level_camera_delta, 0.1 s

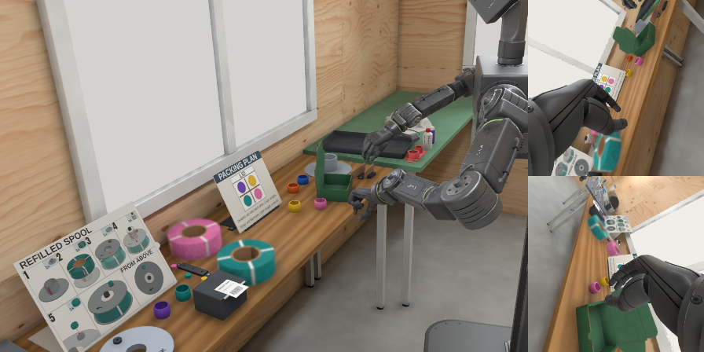R 328 690 1758, -40 91 13, -80 -28 -53, 16, tips 12 25 104, 20 54 106, 5 53 105, -8 34 56, -18 33 51. L 223 711 1373, -40 91 13, 34 28 -90, 7, tips 13 -25 104, 13 -53 105, 5 -37 63, -8 -34 56, -18 -33 50. Base. Camera 871, -3 38 92, 100 7 0

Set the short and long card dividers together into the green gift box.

R497501501500500500501t500500500i500500500m500500500r500500500l500500500 L497501501500500500500t500500500i500500500m500500500r500500500l500500500 B535503450
